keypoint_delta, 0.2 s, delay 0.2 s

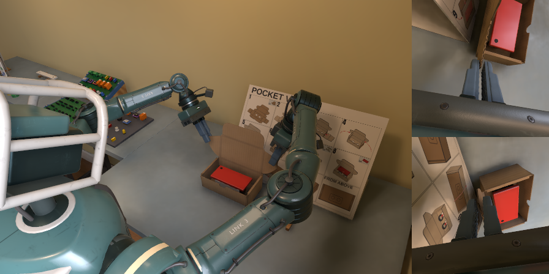R 167 623 705, -32 95 4, -57 -17 -80, 10. L -34 627 839, 42 80 -44, -55 -16 -82, 6. Base. Camera 744, -4 60 80, 100 7 0

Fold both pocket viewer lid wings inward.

R500500500495498493505501507 L500500500503501505497499495
